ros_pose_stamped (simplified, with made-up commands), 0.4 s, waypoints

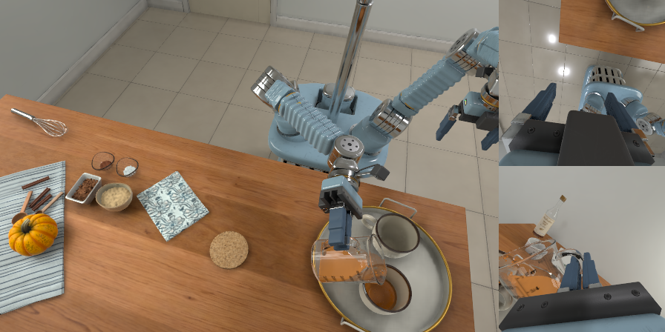R 737 55 210, 99 8 6, 0 -63 78, 10. L 364 308 179, 0 0 -100, 0 -100 0, 94. Camera 995 -25 774, -54 -20 -82, -31 95 -2
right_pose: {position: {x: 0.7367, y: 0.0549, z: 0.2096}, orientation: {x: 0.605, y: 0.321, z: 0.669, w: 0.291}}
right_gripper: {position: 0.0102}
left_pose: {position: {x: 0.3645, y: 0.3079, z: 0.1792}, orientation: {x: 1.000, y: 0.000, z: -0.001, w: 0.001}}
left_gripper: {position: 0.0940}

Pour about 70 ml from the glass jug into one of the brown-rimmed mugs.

right_pose: {position: {x: 0.6492, y: 0.0718, z: 0.2118}, orientation: {x: 0.604, y: 0.319, z: 0.670, w: 0.289}}
right_gripper: {position: 0.0001}
left_pose: {position: {x: 0.3637, y: 0.3072, z: 0.1798}, orientation: {x: 1.000, y: 0.000, z: -0.001, w: 0.000}}
